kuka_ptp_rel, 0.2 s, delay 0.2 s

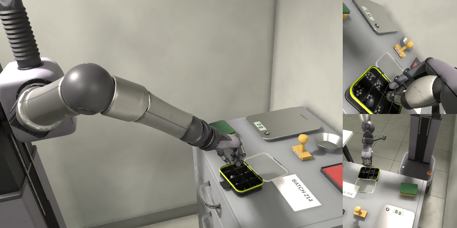R joints 135 46 16 110 31 19 -82, 550 -216 82, 17 3 -98, 97 16 18, 4, tips 12 31 105, 18 47 106, 3 48 106, -11 48 104. Torso joints 716. Camera 295 -881 644, 13 86 -49, 97 -20 -10

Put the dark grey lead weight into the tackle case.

PTP_REL {A1 3.44, A2 -2.84, A3 -2.71, A4 0.41, A5 3.27, A6 -2.81, A7 -0.72}
GRIP(80.6)
SET_thumb({thumb_x 0.0, thumb_y -1.5, thumb_z -0.6})
SET_index({index_x 0.1, index_y 4.1, index_z -1.1})
SET_middle({middle_x -0.2, middle_y 2.5, middle_z -0.3})
SET_ring({ring_x 2.0, ring_y 1.2, ring_z -0.4})
